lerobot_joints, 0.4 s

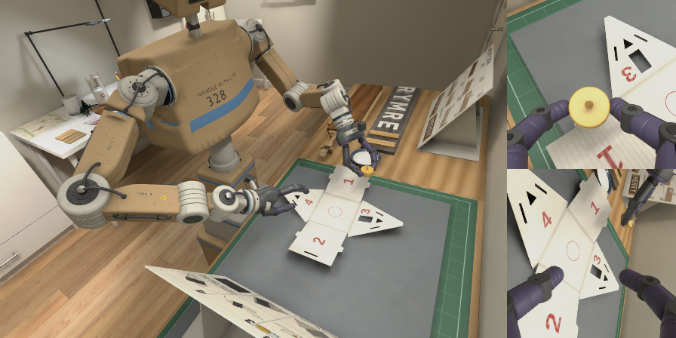R joints 49 67 -73 113 -19 5 80, 420 -185 972, 43 77 -47, 51 22 83, 52, tips 0 -34 146, 0 34 147. L joints 35 1 -23 85 -49 -64 136, 544 41 943, 58 -38 -72, -54 -84 0, 33, tips 0 23 146, 0 -26 147. Torso joints 552. Base. Camera 677 -685 1529, -49 62 -61, 84 52 -14
{"right_j1.pos": 49.0, "right_j2.pos": 66.7, "right_j3.pos": -73.2, "right_j4.pos": 113.4, "right_j5.pos": -18.6, "right_j6.pos": 5.2, "right_j7.pos": 80.4, "right_grip.pos": 41, "right_thumb_x.pos": 0.0, "right_thumb_y.pos": -34.3, "right_thumb_z.pos": 146.1, "right_index_x.pos": 0.0, "right_index_y.pos": 34.0, "right_index_z.pos": 147.1, "left_j1.pos": 35.4, "left_j2.pos": 1.0, "left_j3.pos": -23.1, "left_j4.pos": 85.4, "left_j5.pos": -49.1, "left_j6.pos": -63.8, "left_j7.pos": 135.8, "left_grip.pos": 26, "left_thumb_x.pos": 0.0, "left_thumb_y.pos": 23.3, "left_thumb_z.pos": 145.9, "left_index_x.pos": 0.0, "left_index_y.pos": -26.4, "left_index_z.pos": 146.7, "t1.pos": 551.7, "forward.pos": 0.0, "left.pos": 0.0, "turn_left.pos": 0.0}

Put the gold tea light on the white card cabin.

{"right_j1.pos": 37.2, "right_j2.pos": 67.6, "right_j3.pos": -72.0, "right_j4.pos": 121.9, "right_j5.pos": -2.8, "right_j6.pos": -8.0, "right_j7.pos": 95.2, "right_grip.pos": 41, "right_thumb_x.pos": 0.0, "right_thumb_y.pos": -34.0, "right_thumb_z.pos": 145.7, "right_index_x.pos": 0.0, "right_index_y.pos": 34.3, "right_index_z.pos": 147.1, "left_j1.pos": 35.5, "left_j2.pos": 1.0, "left_j3.pos": -23.3, "left_j4.pos": 85.3, "left_j5.pos": -48.9, "left_j6.pos": -63.7, "left_j7.pos": 135.7, "left_grip.pos": 14, "left_thumb_x.pos": 0.0, "left_thumb_y.pos": 19.0, "left_thumb_z.pos": 144.6, "left_index_x.pos": 0.0, "left_index_y.pos": -20.7, "left_index_z.pos": 145.4, "t1.pos": 551.7, "forward.pos": 0.0, "left.pos": -0.1, "turn_left.pos": 0.0}
